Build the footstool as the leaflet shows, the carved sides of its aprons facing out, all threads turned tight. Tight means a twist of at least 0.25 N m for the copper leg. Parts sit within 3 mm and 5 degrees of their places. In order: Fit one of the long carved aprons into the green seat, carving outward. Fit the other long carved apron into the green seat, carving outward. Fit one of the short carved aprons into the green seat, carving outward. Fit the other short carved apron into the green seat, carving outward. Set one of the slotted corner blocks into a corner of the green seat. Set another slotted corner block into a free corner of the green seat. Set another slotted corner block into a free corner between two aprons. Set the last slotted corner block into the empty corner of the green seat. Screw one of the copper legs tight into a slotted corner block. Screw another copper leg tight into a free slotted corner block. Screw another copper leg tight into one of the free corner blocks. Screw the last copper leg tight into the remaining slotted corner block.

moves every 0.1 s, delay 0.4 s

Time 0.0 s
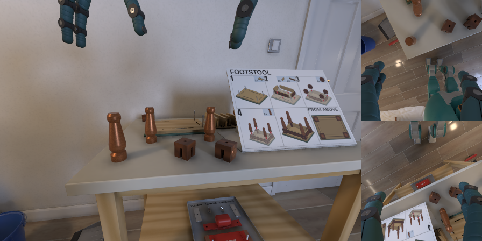C513 R534483288499600500404499529126t500425646i512574647m488574647e606436265 L466475311500600500596500470126t500575645i512426647m488426647e394431295 E517513

hold
R500497500 L500497500
R500491500e499503504 L500491499e500501505
R500482499501500500500e498500506 L500483499501500500500e501498508
R499476500e497492503 L500476499e501491506
R500472499501500499500e495487501 L500471499501500500500e503489505
R500476499e496487500 L500475499e502488503
R500478499e497484497 L500478499e501485500
R500480499e497483495 L499480500500500499500e500484498
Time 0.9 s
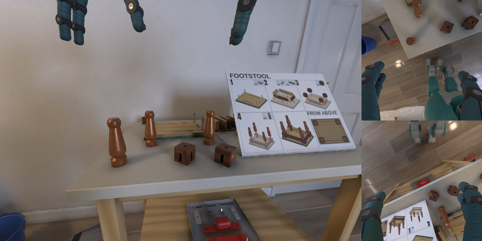C513 R534482287499600501404499530126t500425646i512574647m488574647e605441265 L465474310500600501596500470126t500575645i512426647m488426647e394435296 E517513

R500479499501500500500e497482493 L500480499e500484497
R499479500e497481492 L500479499e501482496
R499484500e496485492 L500483499e502485497
R500482500e495485490 L500482500e502486496
R501481500e494483487 L500482501e503485494
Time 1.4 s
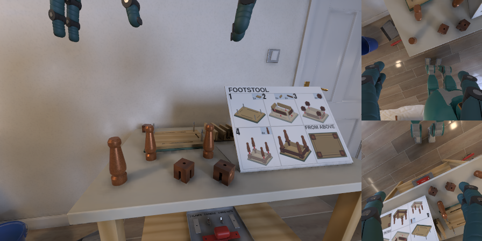C513 R534482285500600502404500529126t500425646i512574647m488574647e603446263 L465474308501600502596500470126t500575645i512426647m488426647e395441296 E517513

R501488501499500500500e494488486 L500488502499500501500e504489494
R501497502498500500500e494498491 L501498503498500501500e505498498
R501503503498500501500e497506498 L501504503e504506502
R501506502498500501500
R500500501 L500500501500500500500
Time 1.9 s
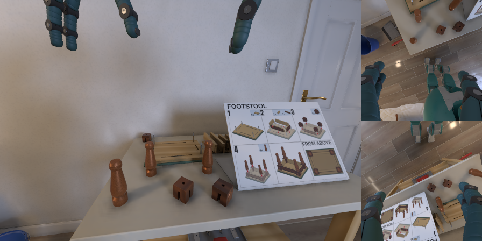C513 R533487284500600503404499530126t500425646i512574647m488574647e600452256 L464479306501600502595500470126t500575645i512426647m488426647e395448292 E517513

hold
hold
E495505
E475521
E449542
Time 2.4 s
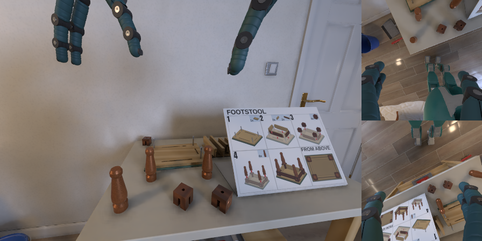C514 R533492285499600500404499529126t500425646i512574647m488574647e598457254 L464484307500600499596500470126t500575645i512426647m488426647e397453292 E517513

E432557
E437553
hold
hold
hold
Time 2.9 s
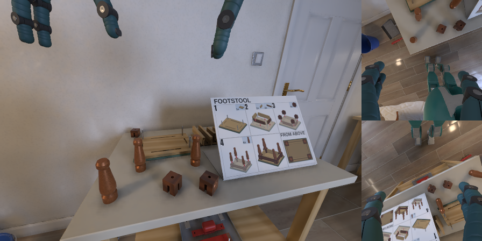C519 R526489288499600500402499518126t500425646i512574647m488574647e594454266 L455481302500600499598500482126t500575645i512426647m488426647e390450278 E510519

hold
hold
hold
hold
R508500500t500506500i500494500m500494500e509494495 L503504504500499500500t500493500i500507500m500507500e502497501
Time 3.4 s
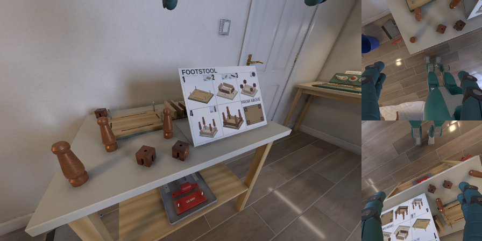C528 R515486292499600500400499500126t500425646i512574647m488574647e586450282 L442478293500600499600500500126t500575645i512426647m488426647e382446258 E500528

R519501499t500512500i500488500m500488500e521488488 L506509510500497500500t500488500i500512500m500512500e505496503
R536502498t500511500i500489500m500489500e537484478 L512518519500494500500t500489500i500511500m500511500e510501511
R551503497t500509499i500490499m500490499e547491472 L518526527501492500500t500491500i500511500m500511500
R560504497t500507500i500489500m500489500e552502468 L521533533501490501500t500493500i500511500m500511500
R562504497t500506500i500489500m500489500e549506464 L522535536501489500500t500494500i500511500m500511500
R563503496t500506500i500488500m500488500e547505458 L523536537501489500500t500494500i500511500m500511500
R563503496500500499500t500507500i500489500m500489500e542503454 L523535536501489500500t500494500i500511500m500511500
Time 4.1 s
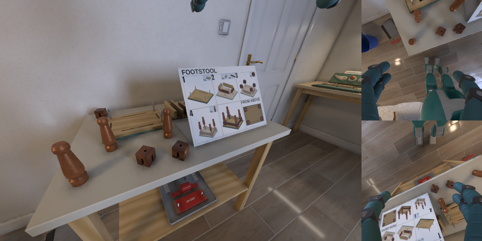C528 R523486292499600500400499500110t500436646i512563647m488563647e595446277 L445482297500600499600500505110t500564646i512437647m488437647e385446260 E500528

R561504496t500507500i500489500m500489500e536502454 L521534534500489500500t500493500i500511500m500511500
R555503497t500508500i500488500m500488500e529500456 L518529531501490500500t500492500i500511500m500511500
R540503498t500509500i500495500m500495500 L513523522501493500500t500491500i500512500m500512500
R525500499t500509500i500495500m500495500 L508512514501496500500t500491500i500512500m500512500
R512501500t500509500i500497500m500497500 L503507506t500491500i500512500m500512500
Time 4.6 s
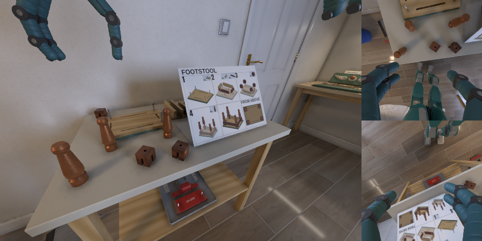C528 R556488290499600500400499500083t500446646i512546647m488546647e621448256 L456501316500600500597500524083t500554646i512454647m488454647e397455273 E500528

Rt500501500i500499500m500499500 Lt500490500i500513500m500513500
Rt500507499i500492499m500492499 Lt500489500i500506500m500506500
Rt500503500i500499500m500499500 Lt500488499i500506499m500506499
Rt500507499i500495499m500495499 Lt500487499
Rt500502500i500502500m500502500 Lt500496499i500504499m500504499 B502499500
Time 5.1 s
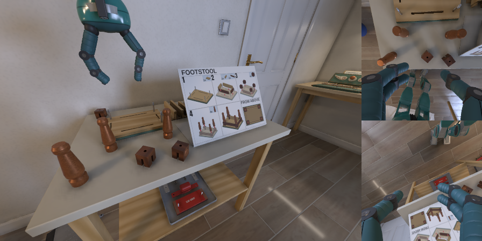C528 R575490290500600500400500500059t500459646i512536647m488536647e630448241 L463511327499600500594501535053t500541646i512471647m488471647e406460279 E500528

Lt500488496i500512497m500512497 B509497501
L501500501t500495500i500501500m500501500 B518495502
Lt500497501i500498501m500498501 B528492503
Lt500498500i500500501m500500501 B537489504
Lt500500501i500498501m500498501 B545486505
